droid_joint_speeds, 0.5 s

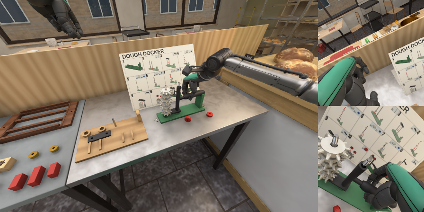R joints 103 26 -83 74 76 -60 20, 682 -33 98, -3 2 -100, 86 50 -1, 18, tips 15 30 124, 23 63 125, 6 63 125, -10 43 56, -22 42 51. L joints 134 62 -81 89 79 -92 59, 597 343 362, 14 -23 -96, -87 -50 0, 30, tips 15 -16 107, 16 -78 108, 7 -43 74, -10 -40 66, -21 -39 59. Torso joints 135. Base. Head 10 24. Camera 212 16 419, 75 16 -64, 17 -98 -5

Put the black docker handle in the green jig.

[0.00, 0.00, 0.00, 0.00, 0.00, 0.00, 0.00, 0.77, -0.003, -0.045, 0.014, 0.003, 0.026, 0.007, 0.001, 0.026, 0.009, 0.000, 0.000, 0.000, 0.000, 0.000, 0.000, 0.00, 0.00, 0.00, 0.00, 0.00, 0.00, 0.00, 0.69, 0.000, 0.000, 0.000, 0.000, 0.000, 0.000, 0.000, 0.000, 0.000, 0.000, 0.000, 0.000, 0.000, 0.000, 0.000, 0.000, 0.000, 0.000, 0.000, 0.00, 0.00]
